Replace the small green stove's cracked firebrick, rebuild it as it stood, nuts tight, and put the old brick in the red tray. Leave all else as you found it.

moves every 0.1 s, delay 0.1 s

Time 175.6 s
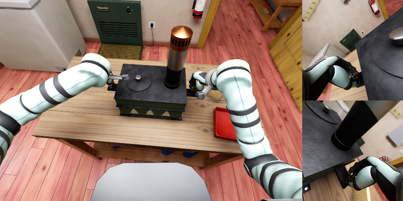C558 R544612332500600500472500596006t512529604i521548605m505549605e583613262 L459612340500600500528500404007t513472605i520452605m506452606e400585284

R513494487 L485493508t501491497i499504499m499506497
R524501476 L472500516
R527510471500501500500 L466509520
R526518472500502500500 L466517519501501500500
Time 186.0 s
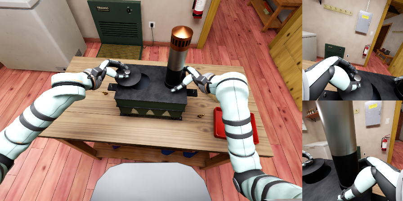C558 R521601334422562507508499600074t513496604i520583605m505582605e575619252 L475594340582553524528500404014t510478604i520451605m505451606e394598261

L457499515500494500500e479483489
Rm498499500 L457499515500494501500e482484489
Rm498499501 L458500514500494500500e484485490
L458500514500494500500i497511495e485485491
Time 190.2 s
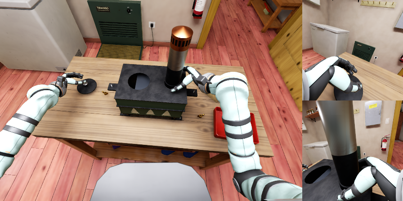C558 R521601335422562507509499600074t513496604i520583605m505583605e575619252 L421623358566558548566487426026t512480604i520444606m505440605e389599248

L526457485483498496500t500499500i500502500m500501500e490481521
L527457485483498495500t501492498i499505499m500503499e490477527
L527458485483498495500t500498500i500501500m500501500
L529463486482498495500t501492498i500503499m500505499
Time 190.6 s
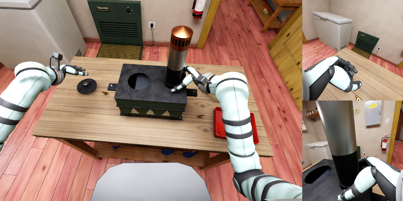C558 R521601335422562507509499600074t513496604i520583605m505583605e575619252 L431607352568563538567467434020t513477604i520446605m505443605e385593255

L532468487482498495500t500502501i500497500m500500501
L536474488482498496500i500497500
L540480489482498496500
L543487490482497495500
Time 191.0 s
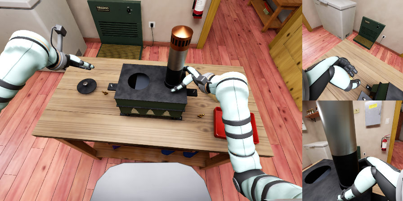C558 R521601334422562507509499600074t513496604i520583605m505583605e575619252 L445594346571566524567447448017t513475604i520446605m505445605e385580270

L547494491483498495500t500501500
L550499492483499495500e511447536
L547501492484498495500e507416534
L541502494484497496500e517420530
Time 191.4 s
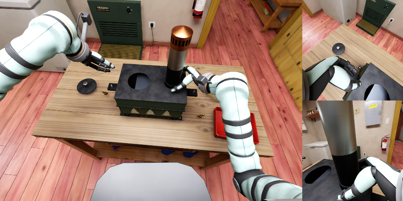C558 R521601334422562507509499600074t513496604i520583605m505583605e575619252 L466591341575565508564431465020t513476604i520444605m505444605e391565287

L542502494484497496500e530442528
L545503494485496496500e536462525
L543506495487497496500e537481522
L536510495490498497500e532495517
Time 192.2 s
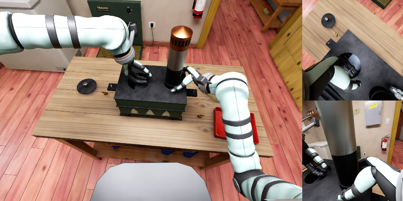C558 R521601334421562507508499600074t513496604i520583605m506583605e575619252 L497600336580559493559419495020t513477604i520444605m505444605e412539304

L507509498e507503503
L509504498e510498504
Rm497500501 L506500499
Lm500499500
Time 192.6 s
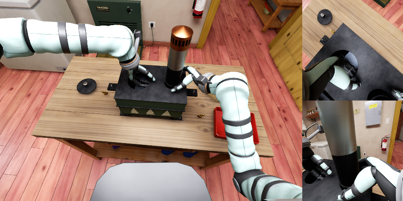C559 R521601334422562507508499600074t513496604i520583605m505583605e575619252 L500605336581559493559419495019t513477604i520444605m505445605e416540306

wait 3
Rt500502500i500498500m498499500 Lt500499500i500501500m500500501
Rt500506500i500494500m500496500 Lt500495500i500504500m500504500
Rt500506500 Lm500505500
Rt500506500i500495500m500495500 Lt500496500i500505500m500506500
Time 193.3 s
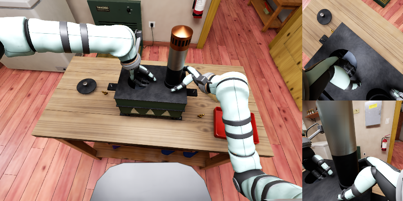C558 R521601334422562507508499600070t513498604i520580605m506582605e575619252 L501605336580559493559419495017t513475604i520446605m505446606e416540306

R500500499t500506500i500494500m499495500 Lt500496500i500505500m500505500
Rt500506500i500494500m499495500 Lt500499500i500505500m500505500
Rt500501500i500495500m499495500 Lt500501500i500505500m500505500
Ri500499500m499495500 L500499499i500505500m500505500
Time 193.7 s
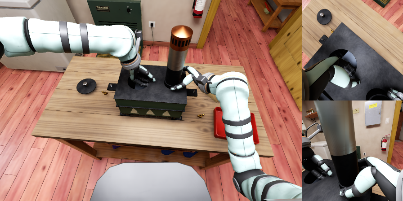C559 R521601334422562507509499600059t513504604i520573605m507579605e575619252 L501605336580559493559419495007t513472605i520452605m505453605e416540306

Rm499495500 Li500505500m500503500
Rm499495500 Lt501490497i499504498m500504497
Rm499495500 Lt502476490i497510494m499510493
Rm499495500 Lt504466482i496516491m498515490
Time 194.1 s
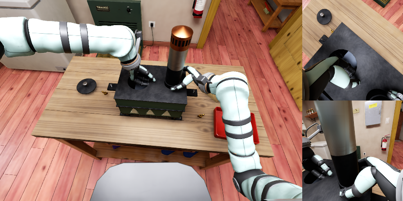C559 R521601334422562507509500600058t513503604i520572605m507576605e575619252 L501605336580559493559419495004t513472604i520455606m506456606e416540306

Rm499495500 Lt504468482m498516490
Rm499495500 Li497516492m497517489
Rm499495500 Lt505471484
Rm499495500
Rt500503500i500499500m499499500
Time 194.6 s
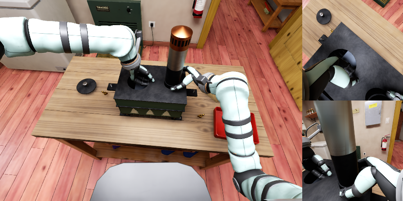C559 R521601334421562507508500600054t513505604i520571605m507572605e575619252 L501605336581559493558419495000t513467603i519456605m506456605e416540306

Rt500518499i500491500m499493499
Rt502532495i499484498m498486497
Rt503540490i499480497m498481495
Rt503539491m498481496
Rt503540490i498479497m499480496
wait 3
R501498499 L500497499
R501495499 L500495499
R500492499 L500492499
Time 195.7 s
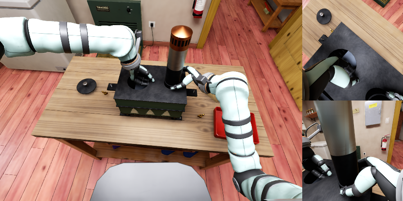C559 R521601334422562507509500600051t513506605i520570605m506571605e575619252 L501605336581559493558419495000t513467603i519455605m506456605e416540306

R500489499 L499488499
R501486498 L499485498t503474486i496518491m498519487
R501486496 L499485497i496520490m497521486e501488499
R500489497 L499487498t504476485i496520491m498519488
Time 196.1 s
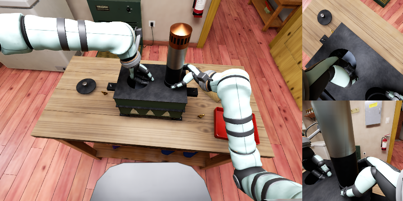C559 R521598334422562506509500600051t510506605i520570605m506570605e575618253 L501602335581559493558419495000t513462601i520452606m506453607e416538304

R499492498t508540489i499483497 L499489498
L499492498
Lt504483489i497524489m498523485
hold
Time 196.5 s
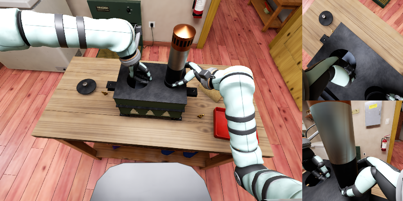C559 R521596334422562506508500600048t510507605i519567606m506568605e576617255 L501601336581559493558419495000t513455598i519448607m506449608e416536305

R498498498
hold
hold
R498501498 L499497498
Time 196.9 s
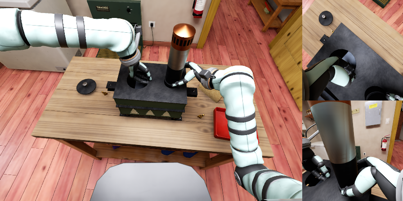C559 R522596334422562506508501600048t511507605i520567606m506568605e576617255 L501601335581559493559419495000t513455598i519448607m505449608e416536305

R498504498t508539489m499484496 L499500498
R498504498 L499501498
R498504498 L499501498
R498503498i498482497 L499501498
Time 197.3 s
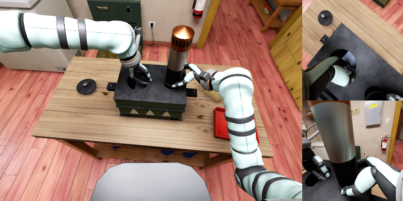C559 R522598334422562506508500600048t512508605i520568606m506569605e576618253 L501603335581559493558419495000t513455598i519448607m505449608e416537305

R498501498t504530494i499486498m499487497 L500501498
Rt500510499i500494499m500495499
Rt499499500i501499500m500499500
Rt499498500i501500500m501500500
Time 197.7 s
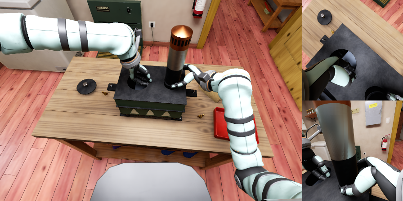C559 R522599334422562506508500600049t513508604i519570606m505570605e576618254 L501603336581558493558419495000t513456598i519448607m505450608e416538305

Rt499497500i500501500m500501500
Rt499498500i500501500m500501500
Rt499494500i500505500m500504500
Rt499490499i500511499m500511500
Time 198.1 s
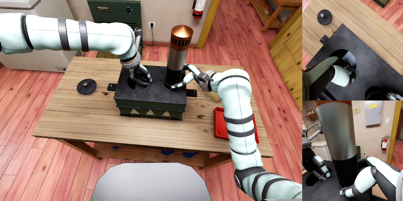C559 R521599334422562506508500600055t513505604i520571606m506572605e576618253 L501603336581558493558419495000t513456598i519448607m505450608e416538305

Rt500493500i500509500m500511500
Rt500498500i500504500m500505500
R501499499t500502500i500499500m500498500
R501501498502500500500
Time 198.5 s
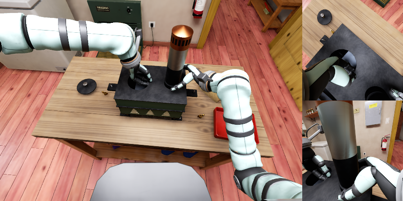C558 R521599334422562507508500600072t512497604i520581606m506582605e576618253 L501603336581558493558419495000t513456598i519448607m505450608e416538306

R501503498505500500500
R500504499506500500500
R500504499505500499500 Li497524489m498522486
R500502498
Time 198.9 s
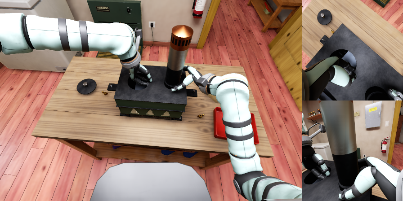C558 R521601334422561510508495599067t512499604i520579605m506579605e575619250 L501603336581558493558419495000t513456598i519448607m505450608e416538306

hold
hold
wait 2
Rt500507500i500495500m500495500
hold
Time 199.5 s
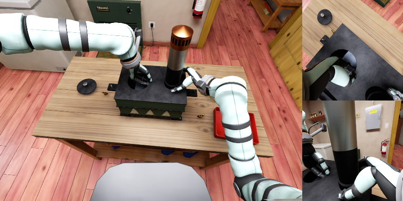C558 R521602334422562511508493599067t513499604i520579605m506579605e575620249 L501604336581558493558419496000t513457598i520449607m506450608e416538306

Ri500495500m500495500
Ri500495500m500495500
Rt500501500i500495500m500495500
Ri500499500m500495500
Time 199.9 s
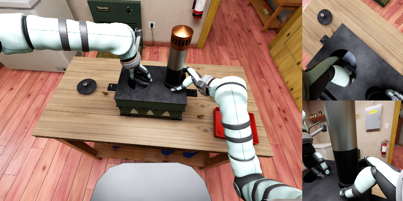C558 R521602334422562511508492599056t513504604i520573605m506573605e575620249 L501604336581558493558419496000t513457598i520449607m506450608e416538306

Rt500507500i500497500m499497499 Lt504481488i496523490m497521487
Rt501523498i499490499m499491498
Rt502537493i499483498m499485496
Rt503540490i499480498m499482496
Rt503540489i499479497m499481495
hold
Ri498479497
Rt502539489
hold
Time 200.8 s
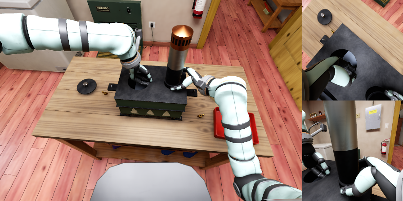C558 R521602334422562511508492599051t513507605i520571605m505571605e575620249 L501604336581558493558419496000t514457598i521449607m507450608e417538306

R500498500 L500498499
R500495500 L500495499
R500493499 L500491499
R500490499 L499488499
R500487498501500501500 L499485498
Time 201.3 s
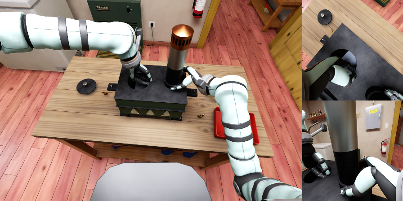C559 R521601334422562511508493599051t512507605i519571605m504571605e575619249 L501603335581559492559419496000t514456598i521448607m507450608e417537305

R500485497 L499484497
R500486497 L498482498
R500489498 L497486498
L497491499t503483489i495524489m497524485
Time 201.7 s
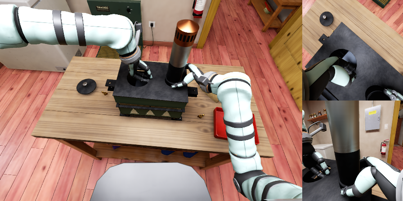C559 R521597334422561512509493599051t511507605i519571605m504571605e575619251 L501598335581559493558419495000t514456598i521448607m507449608e416534305

hold
hold
R499496498
hold
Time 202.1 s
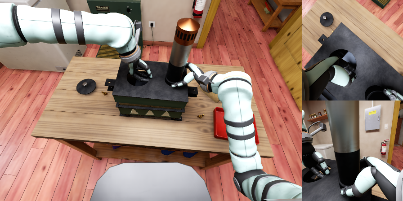C559 R521596334422561512509493599051t512507605i519571605m504571605e575619251 L501598335581559493558419495000t513456598i519448607m505449608e416534304

hold
R498484499500500498500 L495484498500500498500
R495474499499500496500e499492527 L492475498499500497500
R485475497 L482476497499500497500
R473481494500499498500t506540489i499484497m502480496 L469482495
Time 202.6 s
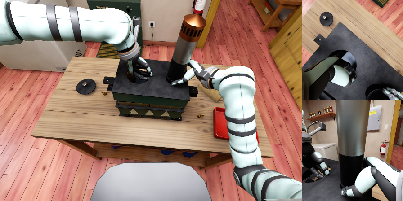C559 R520592334423563511509494599049t510507604i519567605m503571605e574617256 L501593335582557492556418496000t513456598i519448607m505450608e413532303

R467488492e495494517 L464489493
R467493491e498494514 L464493492
R464495489500500500500e495494515 L461495491
R459495488e492492519 L455495490
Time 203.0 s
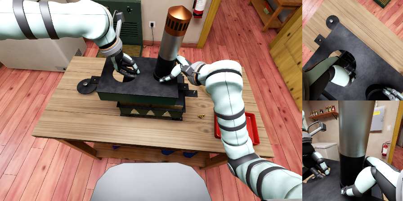C559 R506588331425565511509494599049t511508605i520568605m504572605e571614265 L486590333583555492555416496000t513456598i519448607m505450608e400530295

R454495488e494488524 L450495489
R452496488e494484529 L448496489
R452496488e492481532 L448496489
R453496488e488478533 L449496489
